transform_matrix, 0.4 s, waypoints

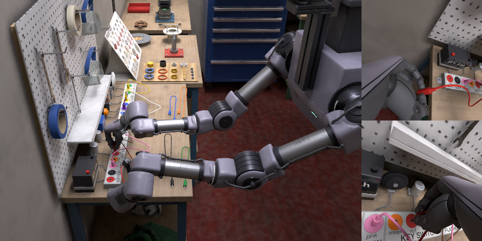R 700 -307 67, 6 -2 -100, 74 -67 6, 2, tips 15 37 124, 21 54 126, 5 54 125, -12 43 56, -28 40 51. L 674 3 118, -29 -77 -56, -86 -4 51, 1, tips 15 -34 108, 22 -55 109, 5 -45 63, -12 -43 55, -28 -40 51. Base. Camera 674 916 1000, -16 -81 -56, -98 20 0
right matrix: 0.669 0.741 0.059 0.700 0.743 -0.669 -0.019 -0.307 0.025 0.057 -0.998 0.067; gripper: 0.002; thumb: 0.015 0.037 0.124; index: 0.021 0.054 0.126; middle: 0.005 0.054 0.125; ring: -0.012 0.043 0.056; little: -0.028 0.040 0.051
left matrix: 0.415 -0.861 -0.293 0.674 -0.635 -0.043 -0.772 0.003 0.652 0.506 -0.565 0.118; gripper: 0.001; thumb: 0.015 -0.034 0.108; index: 0.022 -0.055 0.109; middle: 0.005 -0.045 0.063; ring: -0.012 -0.043 0.055; little: -0.028 -0.040 0.051
base: 0.000 0.000 0.000

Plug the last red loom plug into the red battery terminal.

right matrix: 0.667 0.743 0.051 0.698 0.744 -0.668 -0.007 -0.307 0.029 0.043 -0.999 0.049; gripper: 0.000; thumb: 0.019 0.071 0.106; index: 0.019 0.033 0.116; middle: 0.005 0.036 0.115; ring: -0.012 0.042 0.056; little: -0.027 0.040 0.051
left matrix: 0.415 -0.861 -0.293 0.674 -0.635 -0.043 -0.772 0.003 0.652 0.506 -0.565 0.119; gripper: 0.000; thumb: 0.017 -0.040 0.106; index: 0.021 -0.049 0.105; ring: -0.012 -0.042 0.056; little: -0.027 -0.040 0.051
